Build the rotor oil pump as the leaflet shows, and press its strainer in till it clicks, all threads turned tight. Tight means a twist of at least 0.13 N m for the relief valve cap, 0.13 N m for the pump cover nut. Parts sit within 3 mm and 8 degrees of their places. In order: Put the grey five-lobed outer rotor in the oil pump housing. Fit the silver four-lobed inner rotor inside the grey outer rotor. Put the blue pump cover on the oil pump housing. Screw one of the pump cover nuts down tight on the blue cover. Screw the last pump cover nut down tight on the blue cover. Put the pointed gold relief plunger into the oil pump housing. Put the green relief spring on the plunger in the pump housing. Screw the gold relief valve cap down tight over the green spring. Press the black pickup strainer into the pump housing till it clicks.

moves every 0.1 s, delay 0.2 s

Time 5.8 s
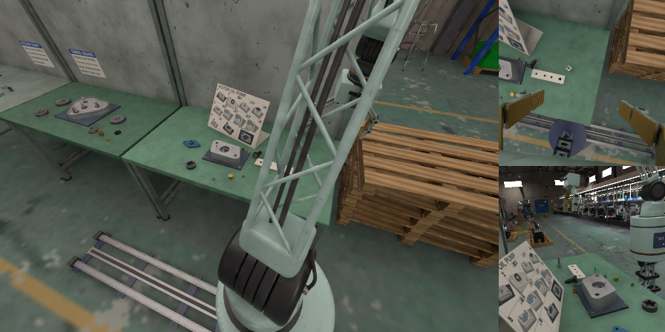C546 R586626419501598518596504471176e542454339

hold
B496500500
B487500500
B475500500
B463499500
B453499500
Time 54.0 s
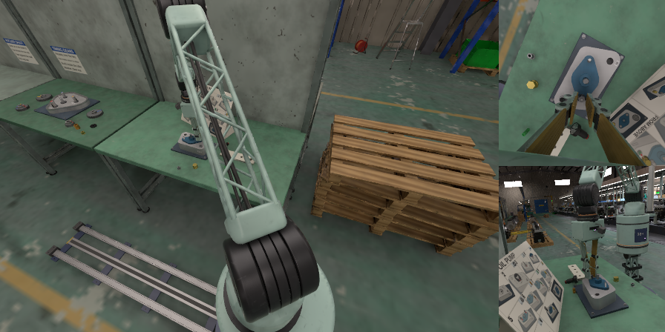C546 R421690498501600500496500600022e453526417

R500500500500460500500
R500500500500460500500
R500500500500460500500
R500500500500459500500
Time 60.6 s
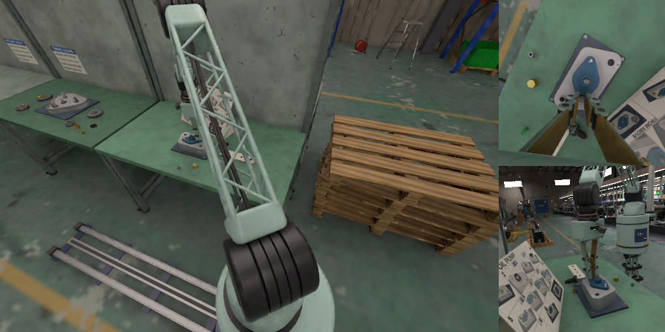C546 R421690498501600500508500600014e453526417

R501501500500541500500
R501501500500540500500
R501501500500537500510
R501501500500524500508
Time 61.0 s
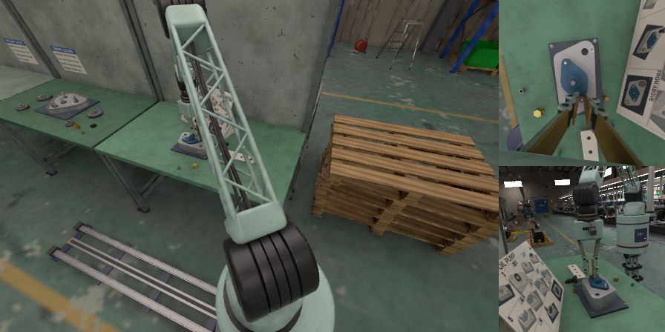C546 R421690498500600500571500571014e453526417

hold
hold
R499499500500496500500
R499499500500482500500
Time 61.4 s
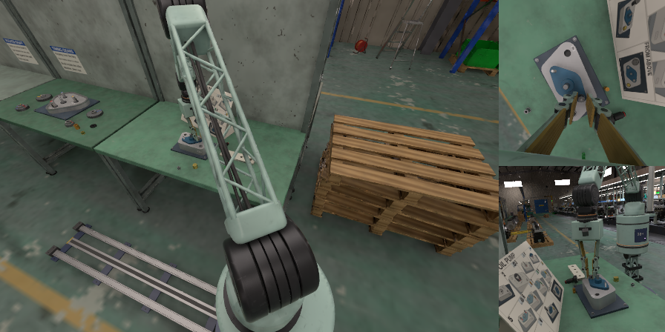C546 R421691498500600500584500554022e453526417

R500500500500467500500
R500500500500461500500
R500500500500459500500
R500500500500459500500
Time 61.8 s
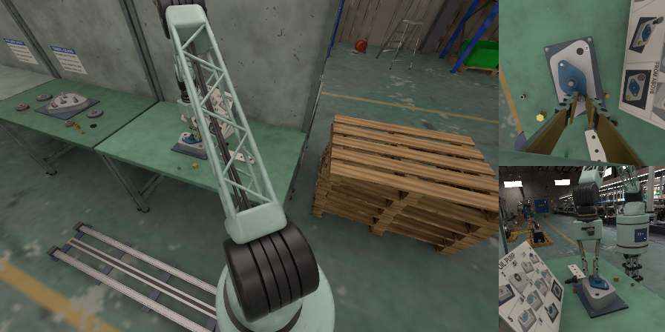C546 R421690498500600500561500579022e453526417

R500500500500460500500
R500500500500460500500
R500500500500459500500
R500500500500459500500
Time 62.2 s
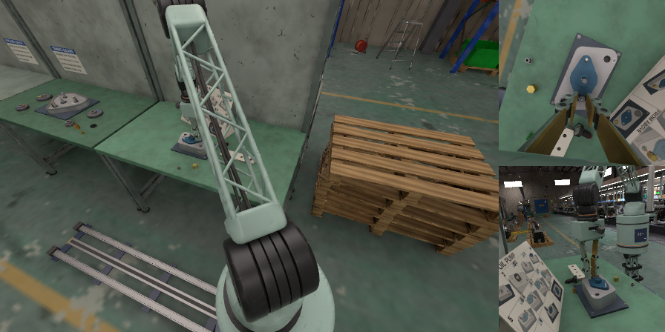C546 R421690498500600500504500600022e453526417

R500500500500460500500
R500500500500460500500
R500500500500459500500
R500500500500459500500
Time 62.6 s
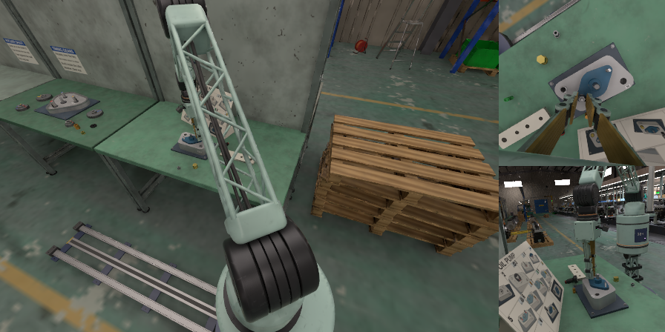C546 R421690498500600500445500583022e453526417

R500500500500460500500
R500500500500460500500
R500500500500460500500
R500500500500460500500
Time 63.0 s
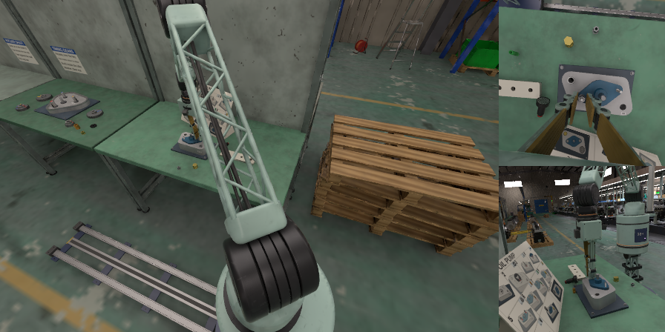C546 R421690498500600500406500535022e453526417

R500500500500459500500
R500500500500459500500
R500500500500460500500
R500500500500460500500
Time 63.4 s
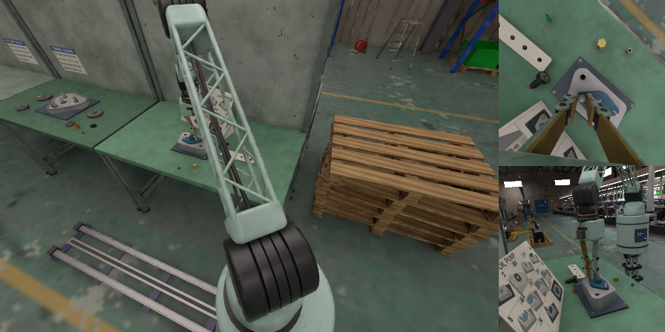C546 R421690498500600500404500473022e453526417

R500500500500459500500
R500500500500459500500
R500500500500460500500
R501500500500460500500
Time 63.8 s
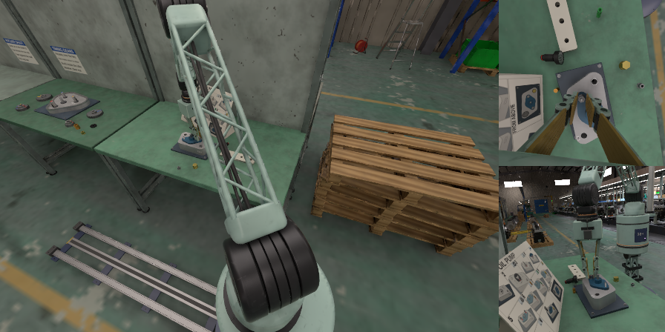C546 R421690498499600500437499422022e453526417

R501500500500460500500
R500501500500459500500
R500500500500459500500
R500500500500460500500
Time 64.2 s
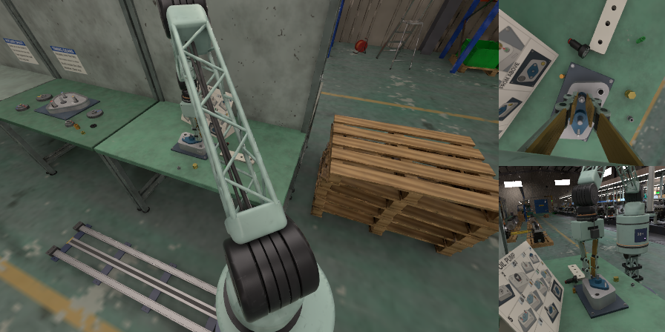C546 R421690498500600499502499400022e453526417

R500500500500460500500
R500501500500459500500
R500500500500459500500
R500500500500460500500
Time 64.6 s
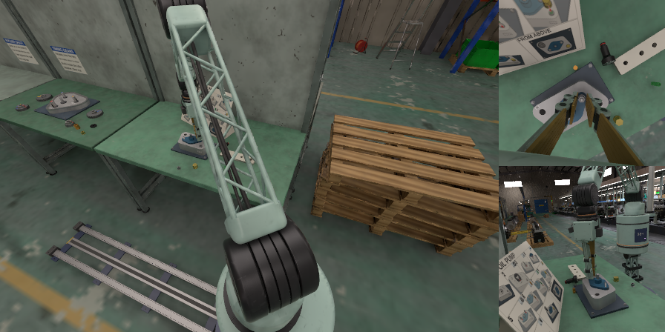C546 R421691498500600499554499416022e453526417

R500500500500468500500
R500500500500484500500
hold
hold
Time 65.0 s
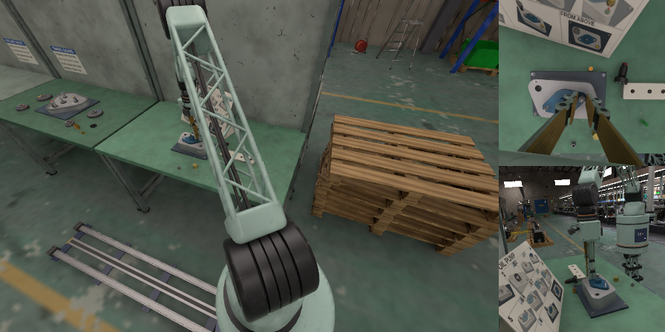C546 R421690498500600499589499455022e453526417

R500500500500500500478
hold
hold
hold
hold
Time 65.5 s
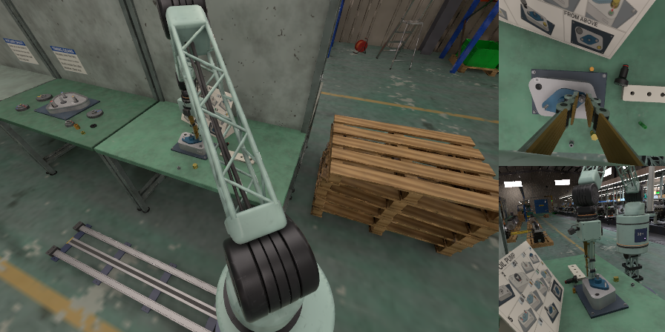C546 R421690498500600499589499455015e453526417

hold
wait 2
R500500500500518500500
R500500500500535500500
R500500500500540500500
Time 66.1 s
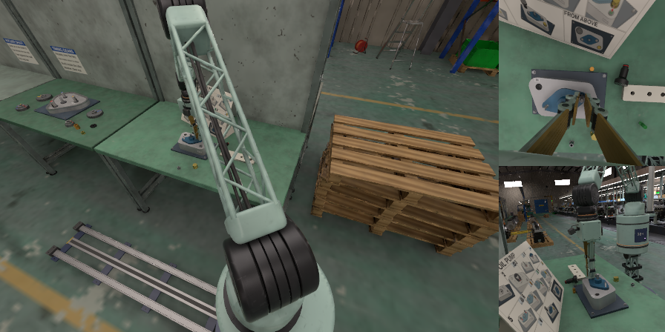C546 R421690498500600499589499455014e453526417

R500500500500540500500
R500500500500541500500
R500500500500541500500
R500500500500540500500
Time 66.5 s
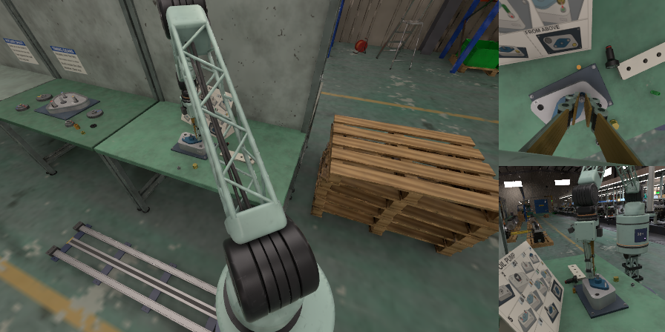C546 R421690498500600499551499414014e453526417

R500500500500540500500
R500500500500540500500
R500500500500541500500
R500500500500541500500
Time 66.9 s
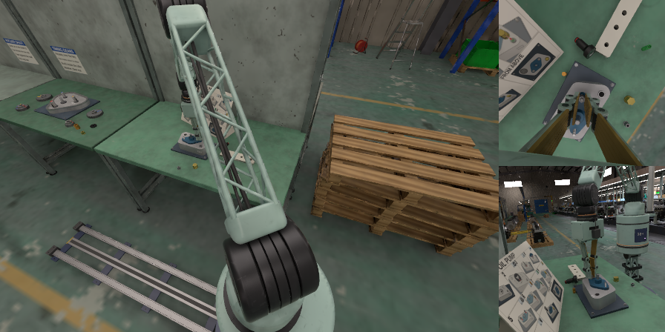C546 R421690498500600500483500401014e453526417

R500500500500540500500
R500500500500540500500
R500500500500541500500
R500500500500541500500
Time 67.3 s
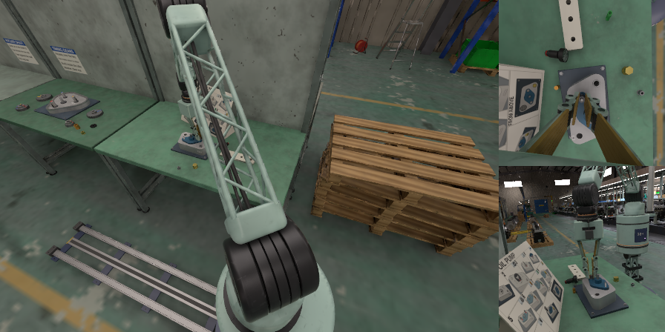C546 R421690498500600500434500424014e453526417

R500500500500540500500
R500500500500540500500
R500500500500541500500
R500500500500541500500
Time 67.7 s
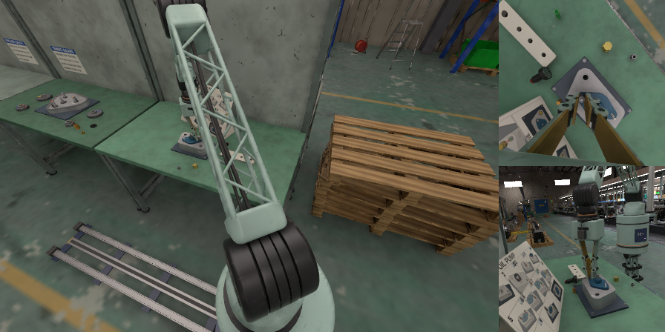C546 R421691498500600500403500477014e453526417

R500500500500540500500
R500500500500540500500
R500500500500541500500
R500500500500541500500
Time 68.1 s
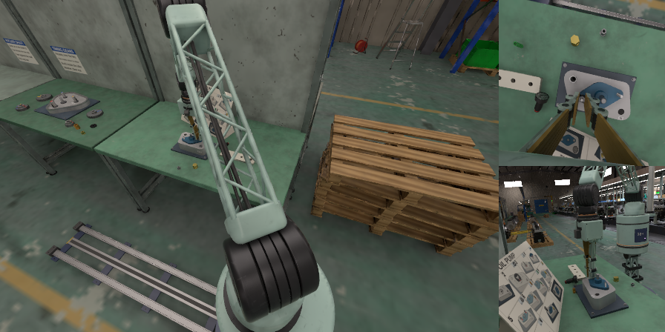C546 R421691498500600501408500538014e453526417

R500500500500540500500
R500500500500540500500
R500500500500540500500
R501500500500541500500
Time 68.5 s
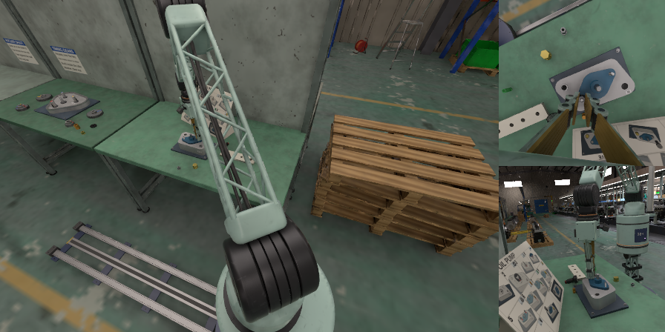C546 R421691498500600501447500585014e453526417

R501500500500541500500
R501500500500540500500
R500500500500540500500
R500500500500541500500
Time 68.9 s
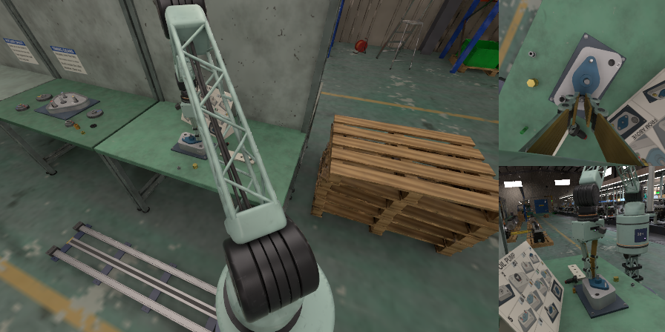C546 R421691498501600500507500600014e453526417

R500500500500541500500
R501500500500540500500
R501500500500532500510
R501500500500517500508
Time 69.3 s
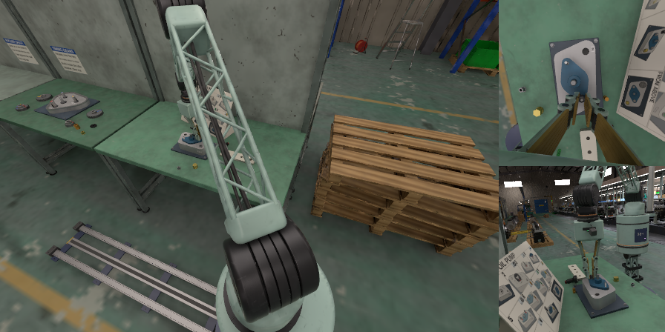C546 R421691498501600500564500577014e453526417

hold
hold
R499500499500491500500
R499500500500475500500
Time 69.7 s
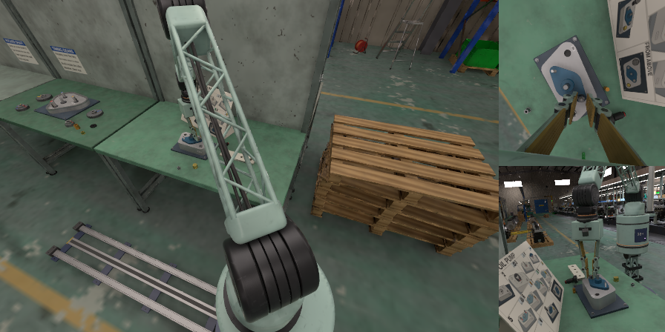C546 R421691498501600499584500554024e453526417

R500500500500463500500
R500500500500460500500
R500500500500460500500
R500500500500459500500
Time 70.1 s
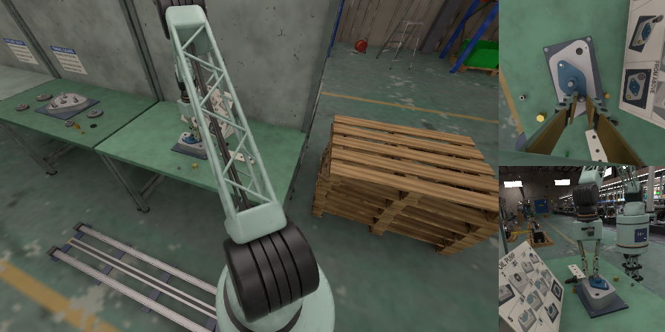C546 R421691498501600500562500578022e453526417

R500501500500459500500
R500500500500460500500
R500500500500460500500
R500500500500459500500
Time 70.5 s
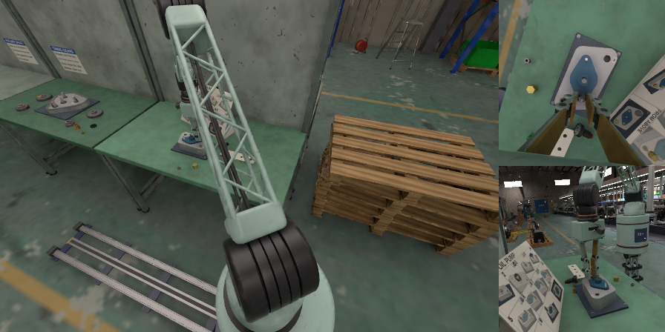C546 R421691498501600500505500600022e453526417

R500500500500459500500
R500500500500460500500
R500500500500460500500
R500500500500460500500
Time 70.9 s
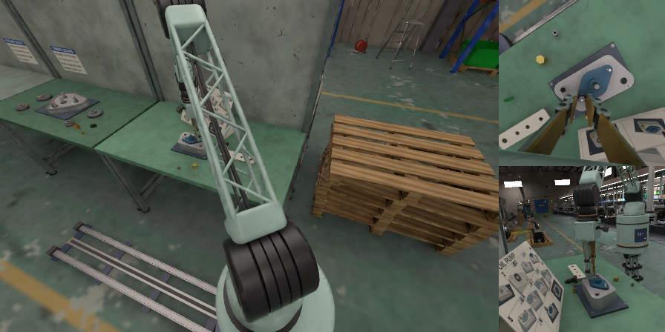C546 R421691498500600501445500584022e453526417

R500499500500459500500
R500499500500459500500
R500500500500460500500
R500501500500460500500
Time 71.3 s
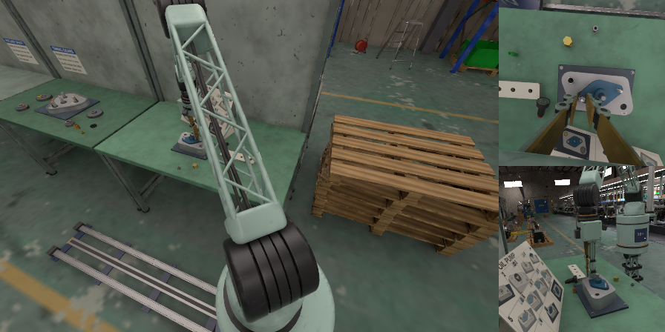C546 R421691498500600501407500536022e453526417

R500500500500460500500
R500500500500460500500
R500500500500460500500
R500500500500459500500
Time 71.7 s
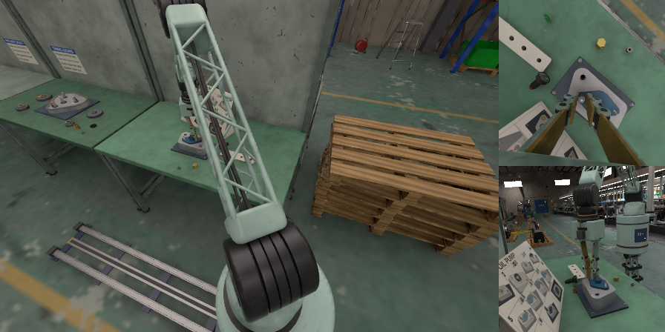C546 R421691498500600501403500475022e453526417

R500500500500459500500
R500500500500460500500
R500500500500460500500
R500500500500459500500
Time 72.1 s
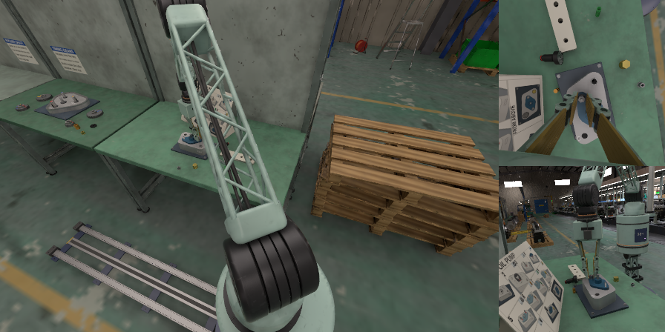C546 R421691498499600500436500423022e453526417

R501500501500459500500
R501500501500460500500
R500500500500460500500
R500500499500460500500
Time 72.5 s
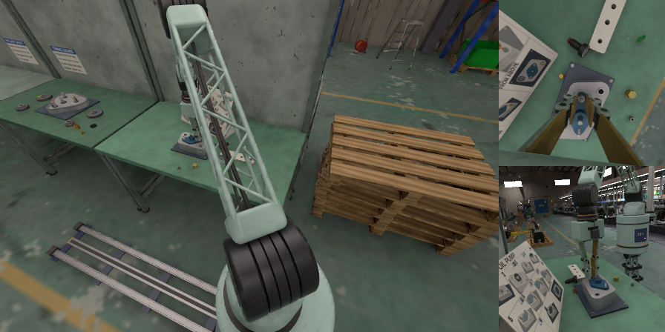C546 R421691498499600500493500400022e453526417

R500500500500459500500
R500500500500459500500
R500500500500460500500
R500500500501461500500
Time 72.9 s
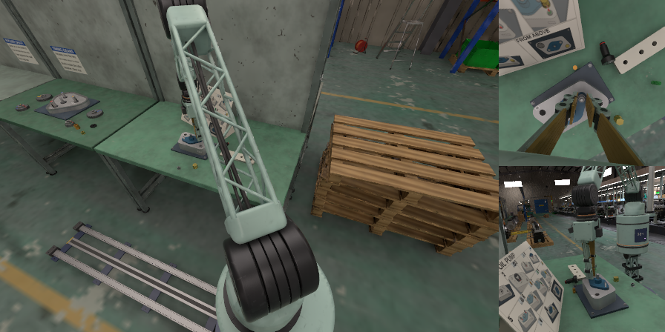C546 R421691498499600499553500415022e453526417

R500500500501474500500
R500500499500490500500
hold
R500500500500500500478
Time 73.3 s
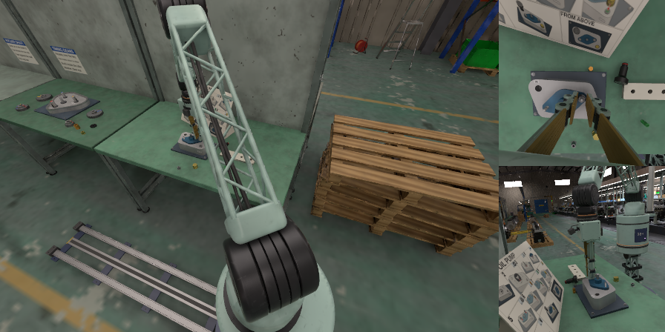C546 R421691498500600500589500454022e453526417

hold
hold
hold
R500500500
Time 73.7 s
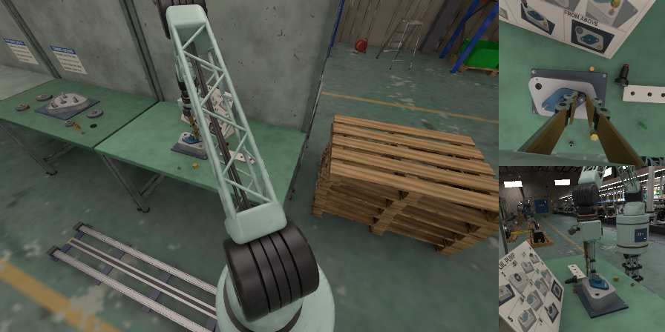C546 R421691498500600500590500455015e453526417

hold
hold
hold
R500500500500518500500
R500500500500535500500
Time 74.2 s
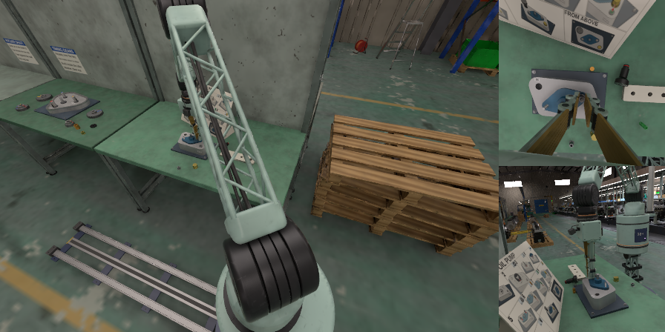C546 R421691498500600500589500455014e453526417

R500500500500541500500
R500500500500540500500
R500500500500540500500
R500500500500541500500
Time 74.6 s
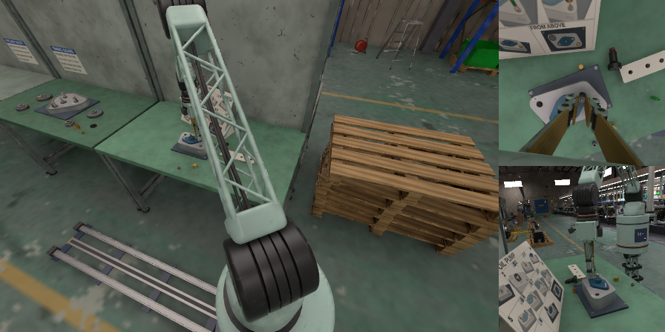C546 R421691498500600500551500414014e453526417

R500500500500541500500
R500500500500540500500
R500500500500540500500
R500500500500541500500
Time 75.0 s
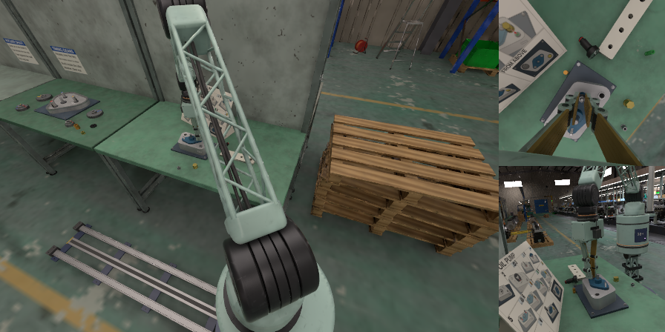C546 R421691498500600500499500400014e453526417

R500500500500541500500
R500500500500541500500
R500500500500541500500
R500500500500540500500
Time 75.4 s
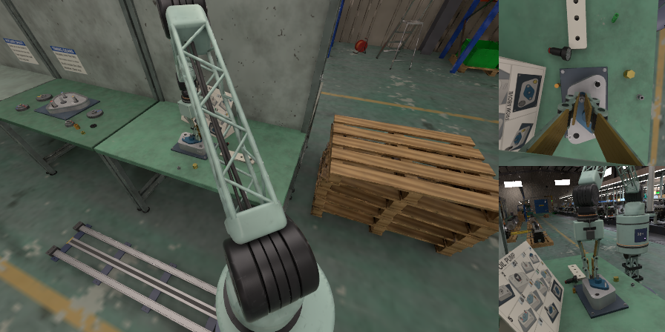C546 R421691498500600500440500420014e453526417

R500500500500540500500
R500500500500540500500
R500500500500541500500
R500500500500541500500
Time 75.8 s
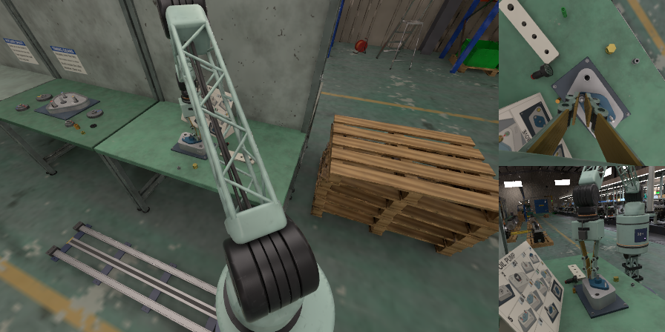C546 R421691498500600500405500469014e453526417

R500500500500540500500
R500500500500540500500
R500500500500541500500
R500500500500541500500
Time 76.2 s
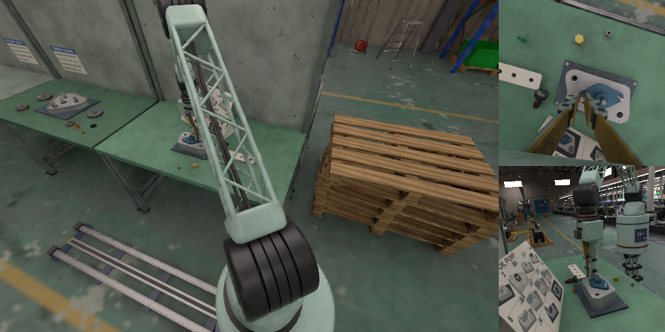C546 R421691498500600500405500531014e453526417

R500500500500540500500
R500500500500540500500
R500500500500540500500
R500500500500540500500
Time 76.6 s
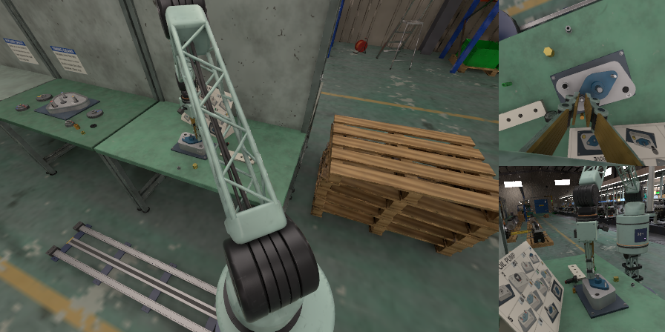C546 R421691498501600500441500581014e453526417

R500500500501541500500
R500500500501541500500
R500500500500540500500
R500500500500540500500
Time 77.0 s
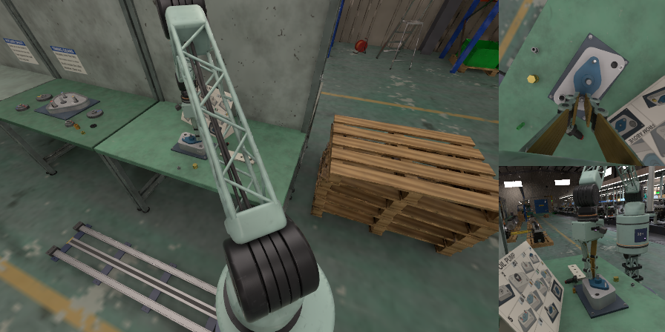C546 R421691498501600500499500600014e453526417

R500500500500541500500
R500500500500541500500
R500500500501540500500
R500500500501532500510
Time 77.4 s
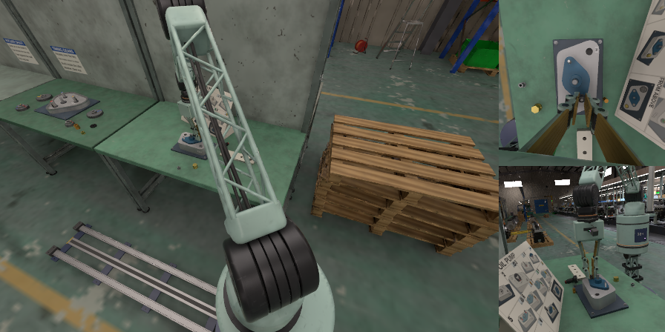C546 R421691498501600500558500581014e453527417

R500500500500517500508
hold
hold
R500500500500491500500
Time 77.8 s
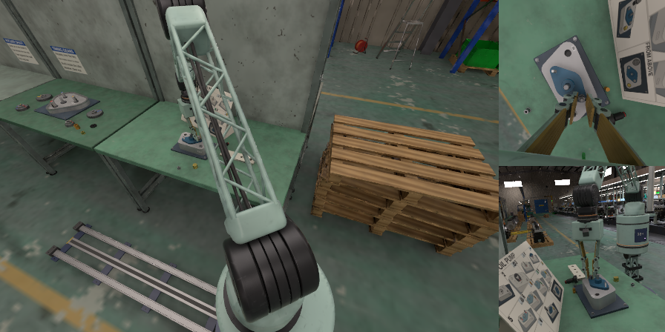C546 R421691498501600500584500554022e453527417

R500500500500475500500
R500500500500463500500
R500500500500460500500
R500500500500459500500
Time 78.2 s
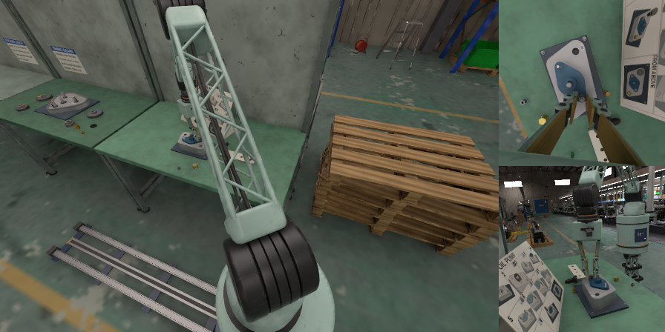C546 R421691498501600500568500573022e453527417

R500500500500459500500
R500500500500460500500
R500500500500460500500
R500500500500459500500
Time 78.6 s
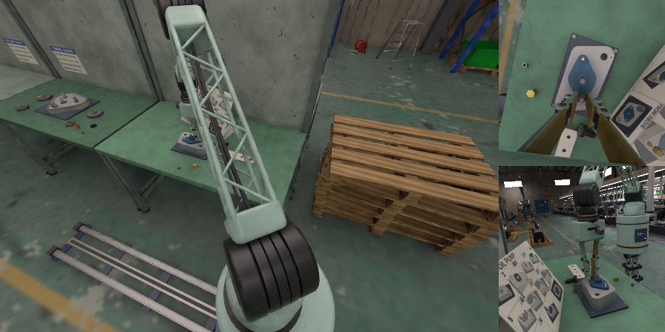C546 R421691498501600500513500599022e452526417

R500500500500459500500
R500500500500460500500
R500500500500460500500
R500500500500460500500
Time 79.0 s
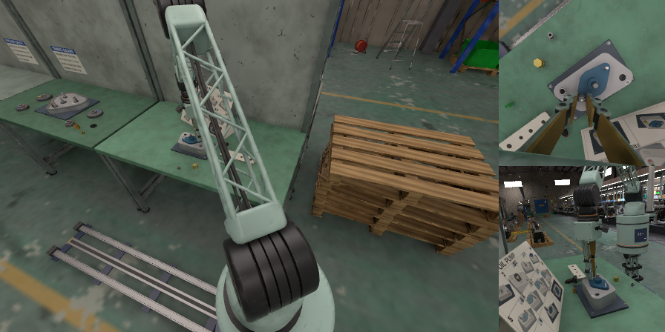C546 R421691498501600501452500588022e453526417

R500500500500460500500
R500500500500459500500
R500499500500459500500
R500500500499460500500
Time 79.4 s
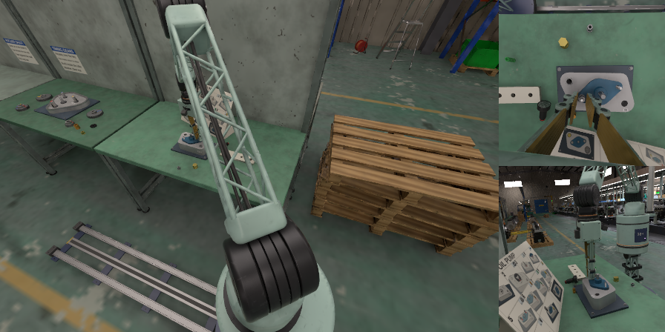C546 R421691498500600501410500544022e453526417

R500500500499460500500
R500500500500460500500
R500500500500459500500
R500500500500459500500
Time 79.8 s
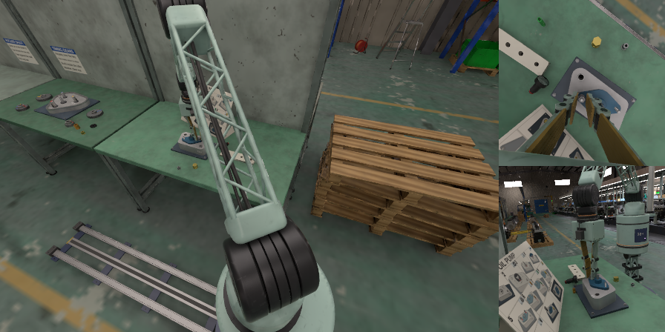C546 R421691498500600500403500476022e453526417

R500501500500460500500
R500500500500460500500
R500500500500459500500
R500500500500459500500
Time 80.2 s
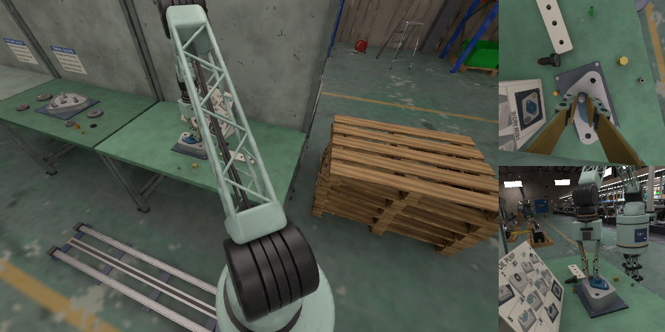C546 R421691498500600500430500429022e453526417

R500500500500460500500
R500500500500460500500
R500500500500460500500
R500500500500459500500
